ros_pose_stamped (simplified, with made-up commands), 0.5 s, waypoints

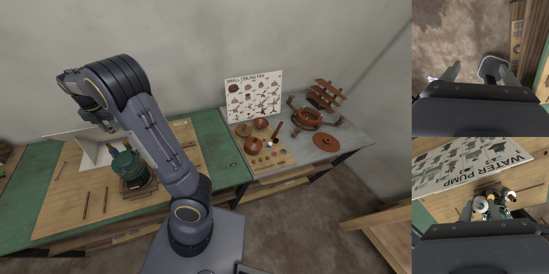R 492 -400 299, -1 -1 -100, -96 -29 1, 36. L 436 400 324, 0 -1 -100, 26 -96 1, 92. Base. Head -76 52. Camera -9 -73 792, 14 -60 -78, -97 -24 0
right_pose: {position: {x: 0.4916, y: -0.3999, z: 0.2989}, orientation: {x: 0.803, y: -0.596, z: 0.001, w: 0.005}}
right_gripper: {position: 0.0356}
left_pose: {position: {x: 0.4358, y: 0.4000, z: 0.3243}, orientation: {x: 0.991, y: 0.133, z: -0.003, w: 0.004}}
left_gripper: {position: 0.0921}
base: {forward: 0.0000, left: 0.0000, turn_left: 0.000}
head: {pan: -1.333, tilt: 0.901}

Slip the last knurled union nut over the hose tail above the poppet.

right_pose: {position: {x: 0.5036, y: -0.3558, z: 0.2809}, orientation: {x: 0.866, y: -0.500, z: 0.000, w: 0.003}}
right_gripper: {position: 0.0004}
left_pose: {position: {x: 0.4359, y: 0.3992, z: 0.3244}, orientation: {x: 0.991, y: 0.133, z: -0.003, w: 0.004}}
base: {forward: -0.0002, left: 0.0000, turn_left: 0.000}
